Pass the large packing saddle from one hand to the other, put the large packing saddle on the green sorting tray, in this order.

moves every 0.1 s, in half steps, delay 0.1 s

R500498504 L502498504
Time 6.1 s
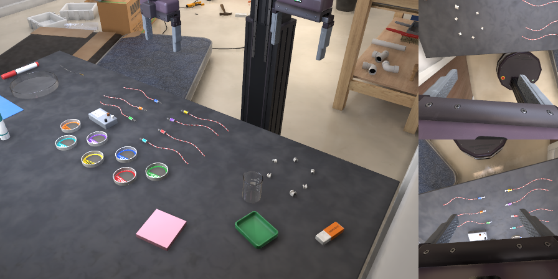C538 R469611494500600500572500431110e482574582 L552594445500600500428500569110e616496469

hold
Le489480495
Le487466494
R499502506 L500498502500500502460e490472497
R496506518 L496504498499498506460
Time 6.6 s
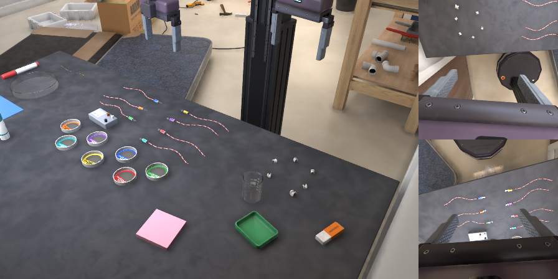C538 R469611494500600500572500431110e482574582 L552594445500600500428500569104e614492468

R490512531 L493512489501496510460
R484522550 L490522479502496518460e526562515
R478530568 L485532472503494527463e539604527
R474536582 L481538470504492531500e530604532
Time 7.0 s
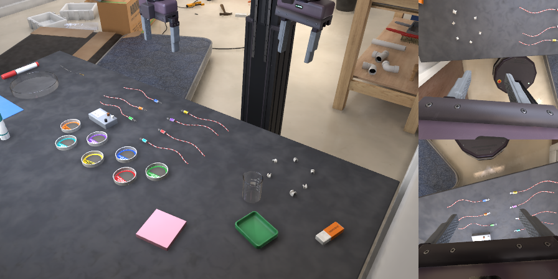C538 R466615502500600500572500431110e483577592 L550598441489599502427491567046e620505472

R472538587 L484540468504492533500e517572526
R471540589 L482540466504492533500e506552517
R470538585 L478538461504492533500e499548512
R472536579 L479538459504490533500
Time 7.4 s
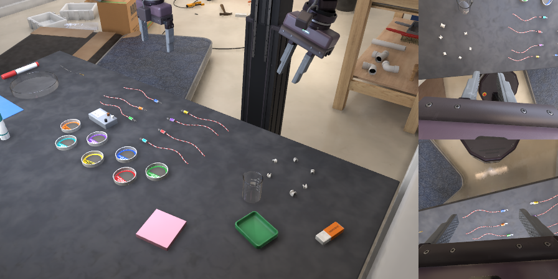C538 R460624521500600500572500431110e488578609 L545608433465594504427470562031e622519476

R478530568 L481538459502492530500
R486522549 L487538460499496524500
R490514531 L495538461496500514500
R494506515 L502540462492506501500
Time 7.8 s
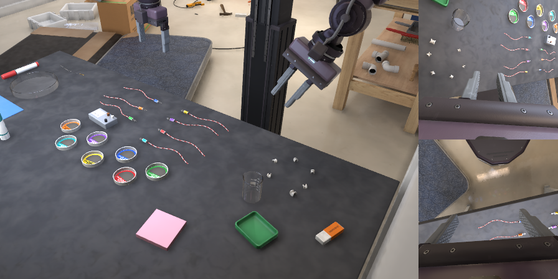C538 R456630533500600500572500431110e492577617 L542617423447584504433455558031e618530477

L509540461487512488500
L515538461486514480500
L519536460485516476500
R502500504 L523538460483518474500
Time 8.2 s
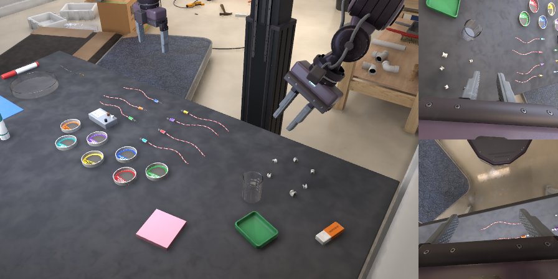C538 R455630534500600500572500431110e492577617 L544626414455589501435466568031e608536472

L523538460481518474500
L521538460481518474500
L521536462483516476500
L518532464484514478500
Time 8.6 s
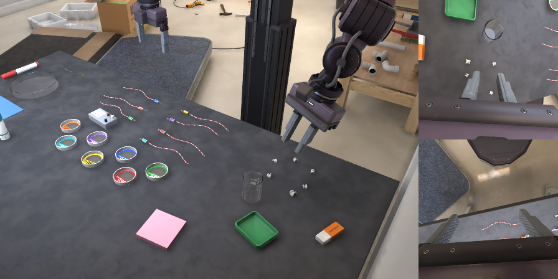C538 R456630534500600500572500431110e492577617 L549635404472596494441488580031e599539468

L516526468486514480500
L511518479490510485500
L507510489493506491500
L504502496496502496500
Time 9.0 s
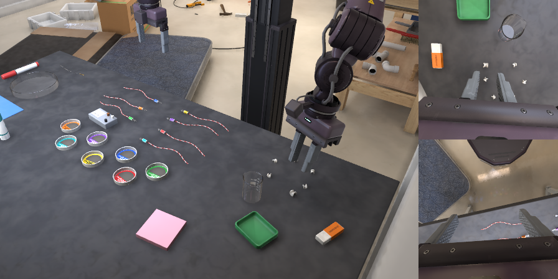C538 R456630534500600500572500431110e492577617 L552641397484598487448503586031e593540467

hold
hold
hold
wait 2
R500498504 L499496506
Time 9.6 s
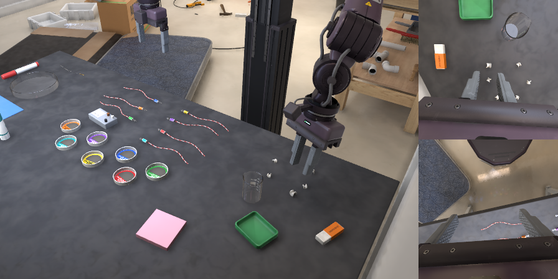C538 R456630534500600500572500431110e492577617 L552641397485598487448503586031e593540466

L499496508
hold
hold
hold
R500506504e498508496 L500502502e494506497
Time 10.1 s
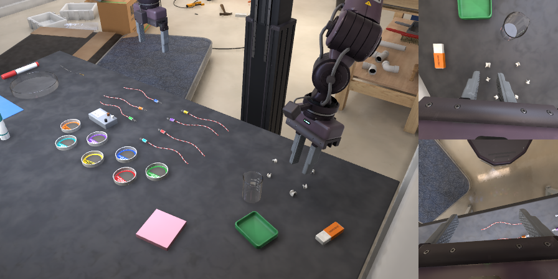C538 R456630534500600500572500431110e493577617 L552641398485598487448503585031e593540467

R500518504e498522496 L500518502e494520497
R500532502e498536496 L500532502e496536500
R500538502e498542496 L500536504e496542500
R500534502e498536496 L502532504e496536500
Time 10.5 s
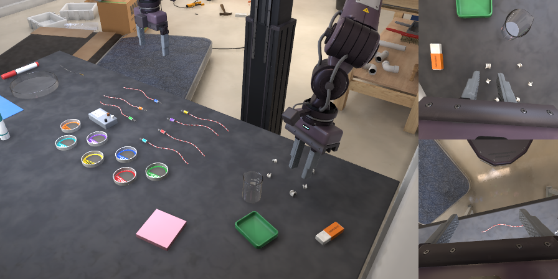C538 R456636534500600500572500431110e493583617 L552646397485598487448503586031e593547467

R500520502e498522498 L502516502e496522500
hold
hold
L499498506
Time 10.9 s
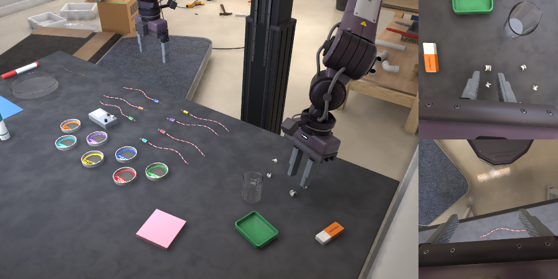C538 R455639534500600500572500431110e493586617 L552650397485598487448503585031e593549467

hold
L500498504500500500495
L500502502
L498508500500500500495
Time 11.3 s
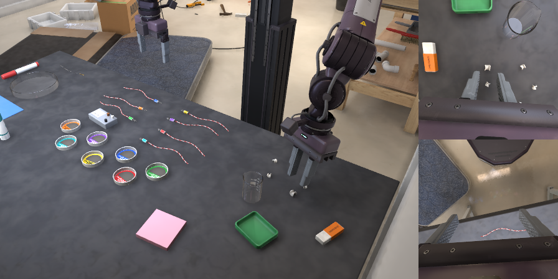C538 R455639534500600500572500431110e493586617 L552650398485598487448503586031e593550467

L496516500
L494524497498500500495
L494526497
L494524499
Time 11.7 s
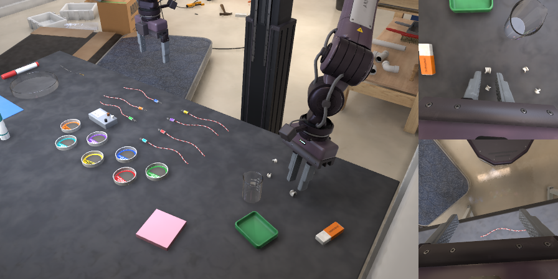C538 R455639534500600500572500431110e493586617 L551655396485598487448504586026e588552466

L498518500
L498510502
L500504504
hold
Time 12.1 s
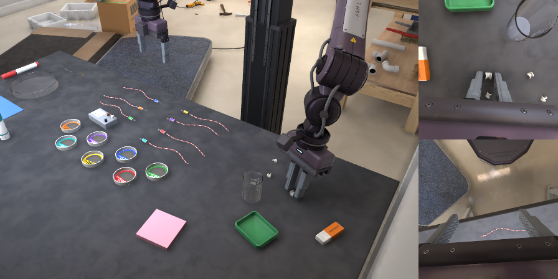C538 R455639534500600500572500431110e493586617 L550659396485598487448504586021e584553466

hold
L500496502500500500495
hold
L500498504500500500495
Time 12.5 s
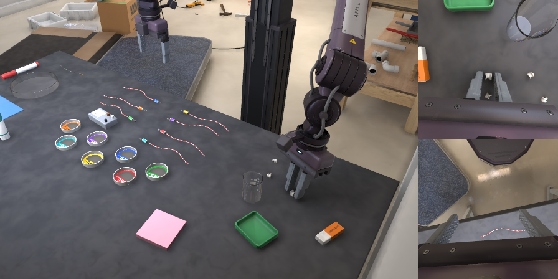C538 R456639534500600500572500431110e493586617 L550659396485598487448504586021e583553466

hold
L500496504500500500495
hold
L500496504500500500495
hold
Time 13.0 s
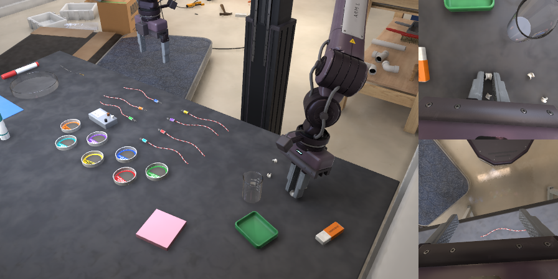C538 R455639534500600500572500431110e493586617 L550659396485598487448503586016e583553466

hold
L502498504500500500496
hold
hold
hold
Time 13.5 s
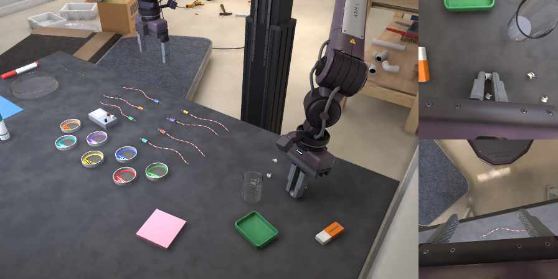C538 R455639534500600500572500431110e493586617 L550659396485598487448503586012e583553466

hold
L500488504
L497478506
L491464511500500502500
L480456520502500504500
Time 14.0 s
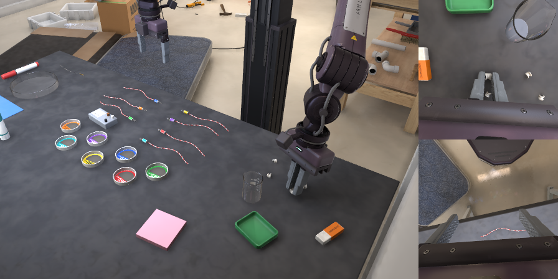C538 R455639534500600500572500431110e493586617 L549654397484598487448503585012e587552466

R502498504 L460452530505502507500
L441452539509504509500
L428454550511506511500
L421456555511506511500
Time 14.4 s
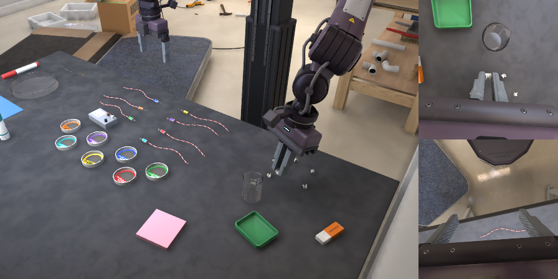C538 R456639535500600500572500431110e493586617 L537645404478597493451495587012e592550467

L419456557511504513500
L419456555511504513500
L419458557511506513500
L417456555511506513500
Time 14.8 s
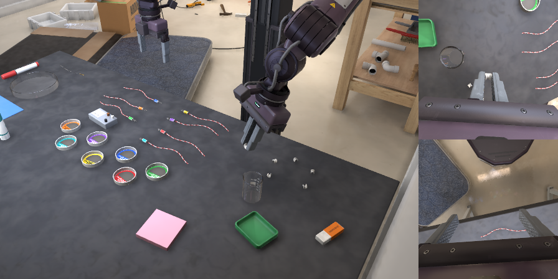C538 R456639534500600500572500431110e493586617 L520636416469595501455484588012e591551467

L419458557511506513500
L421460557511504511500
L426470562509504509500
L434482567504504504500
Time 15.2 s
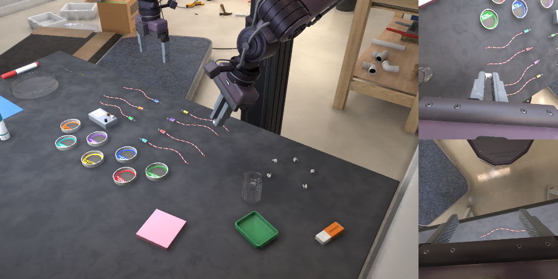C538 R456639534500600500572500431110e493586617 L502628428461592510460474588012e586554467

L445502574498504500500
L452520581495504495500
L460530584491504491500
L462532584489504491500
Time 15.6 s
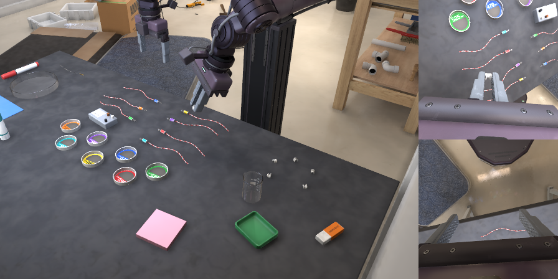C538 R456639534500600500572500431110e492586617 L491631445465593507461478590012e583559470

L464534586489502491500e474524515
L462534586489502489500
L462534586489504489500
L464534586489504491500
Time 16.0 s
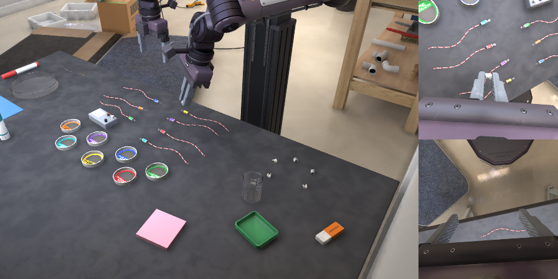C538 R456639534500600500572500431110e492586617 L483639463473596501462489592012e576565474

L464534586489502491500
L464534584489502491500
L467536579489502491500
L470538569491502491500
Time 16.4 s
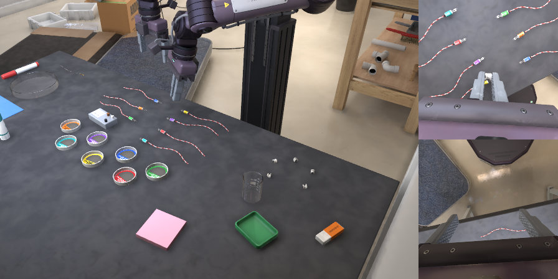C538 R456639535500600500572500431110e492586617 L475648482480598493463499593012e566571481

L478536550493502493500
L488536533
L496530516498502500500
L499524506
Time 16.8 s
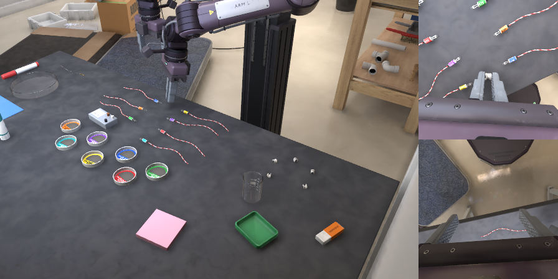C538 R455639535500600500572500431110e492586617 L471656489483598490465504594012e560574485

L502514500
L502508502500500500510
L502502502500500500507
hold
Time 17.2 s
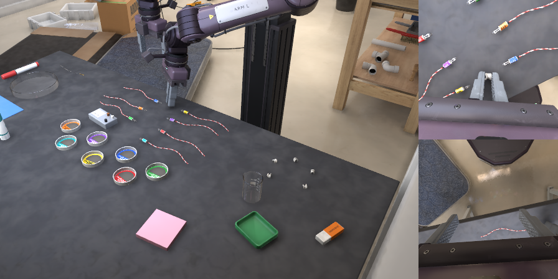C538 R455639535500600500572500431110e492586617 L471658490483598490465504594012e560574485

hold
hold
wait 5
L502500498
hold
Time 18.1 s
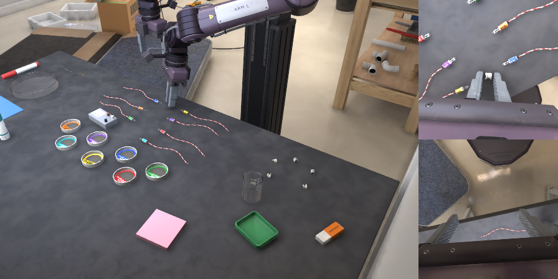C538 R455639535500600500572500431110e492586617 L471658489483598490465504594019e560574485

hold
hold
R502498498500496500460 L502488502
R502498496500488502460 L502478500
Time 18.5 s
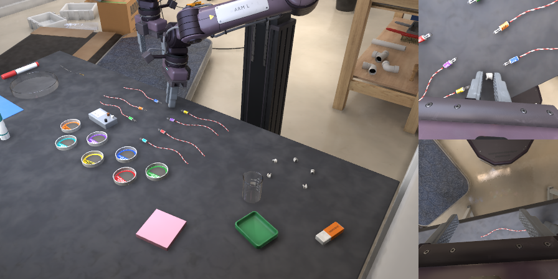C538 R456639534500600500573500431110e492586617 L472657489483598490465504594019e560574485

R505500493500480502460 L500468500500502502500
R507500491502474502500 L500464498500506504511
R508498487502468502460 L496464496499514506500
R508498485502466502460 L495470491499520510500e513482473
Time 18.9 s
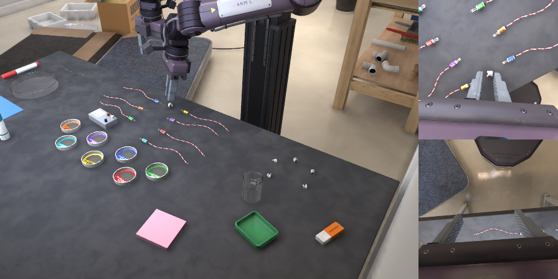C538 R457639532498600501585502447079e490586616 L471650488480597491470503595024e562573483

R508500485502464504460 L493478487498526514500
R508500485502464504460 L493486487498530516500
R508498485500464502500 L491488487498532518500
R510498485500464502500 L491488487498532518500
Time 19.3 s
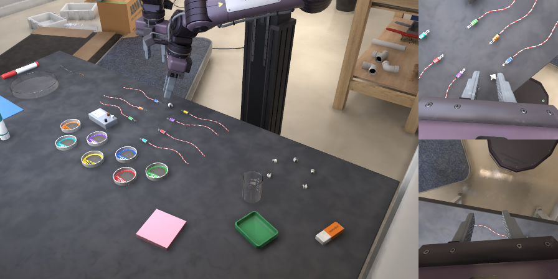C538 R458639528496600501596505472035e488587614 L469647485467594495491502600030e568568477

R508498485502464504500 L493488489498532518500
R506500485502464504500 L493488489498532518500
R508500485502464502500 L493488487498532516500
R510498485502464502500 L491486487498532516500
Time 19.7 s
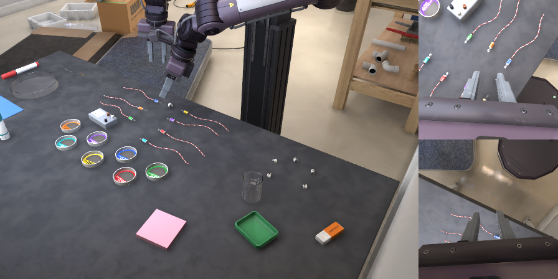C538 R460640524493600501600507500030e485587612 L468644482455589504515504599030e573564473

R508498483500464502500 L493488489498532516500
R508500485500464502500 L495488489498532518500
R508498485502464504500 L495486489500532518500
R508498485502464504500 L493486489500530516500
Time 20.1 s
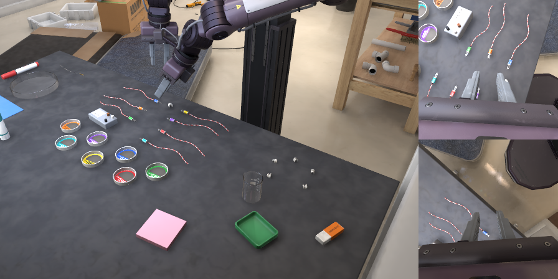C538 R461639520490600500596510527030e483587609 L466642479446583515538508592030e576561470

R508500485502464502500 L493488489498530516500
R508498485502464502500 L495488491498532518500
R508498485502464502500 L495486491498532518500
R508500485500462504500 L495486489498532516500
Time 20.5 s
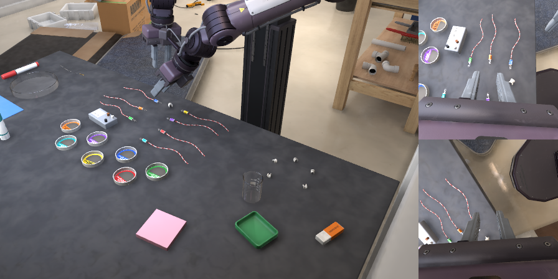C538 R463639516488599498584511553030e481587606 L465639477441576528558516580030e575559468

R508502483502464504500 L495486489498532516500
R508504483502464502500 L497484492498532516500
R509506479502464502500 L499480490498532514500
R509508479504464504500 L502476486497532512500
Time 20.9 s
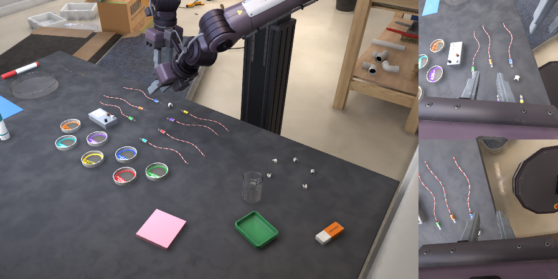C538 R465641512487599496566512574030e479587603 L464636474441569542573524564030e570556466

R509508477504464504500 L504470484497534508500
R511510477504464502500 L506464483495534505500
R509510477504464502500 L508464483495532505500
R509508477502464504500 L510468485498530504500
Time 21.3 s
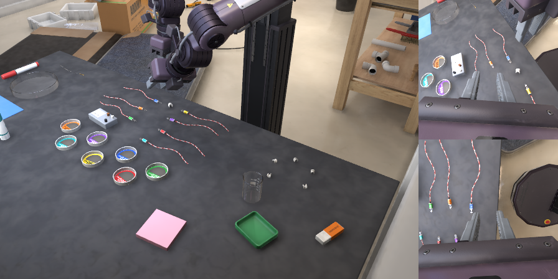C538 R467643506485599496542510590030e475586597 L465629469449567553585531543030e563549462

R511508479502464504500 L507476489498522502500
R509510479504466502500 L503482494498514502500
R509510477504466502500
R511508477504464504500
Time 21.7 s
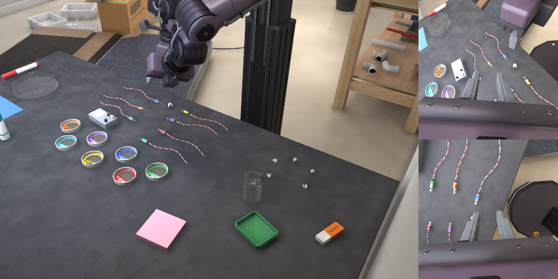C538 R469646500483598494513508599030e471584591 L466625467455567559589532532030e557545460

R511508477502464504500
R509508477502464502500
R509510479504464502500
R511510479504464504500
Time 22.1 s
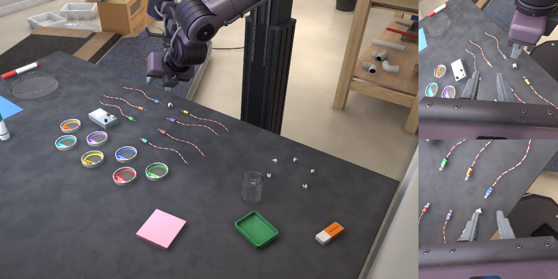C538 R471648494483598492485506599030e468581584 L466626467455567558589532532030e557545461

R508508481504466504500
R506506483502472502500
R506504487500480500500
R505502493500486500500
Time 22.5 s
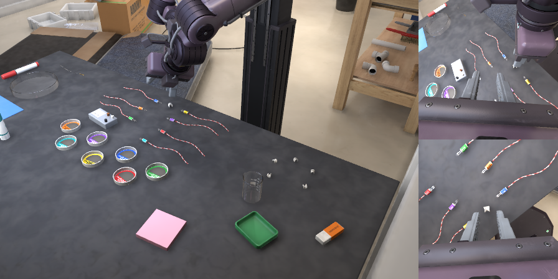C538 R472650490483598490467504594030e465578579 L466626467455567559589532532030e557545461

hold
R500498502500498500500
hold
hold
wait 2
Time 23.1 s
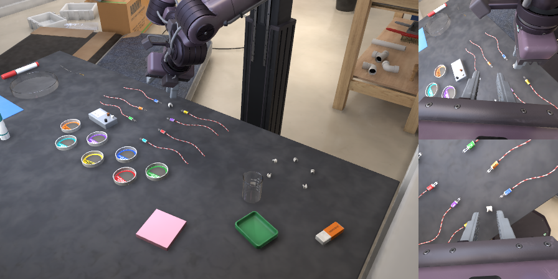C538 R473650490483598490464504593030e465578578 L466626467455567558589532532030e557545461

hold
L499496506
hold
L502498504
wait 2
R500506502500500500495
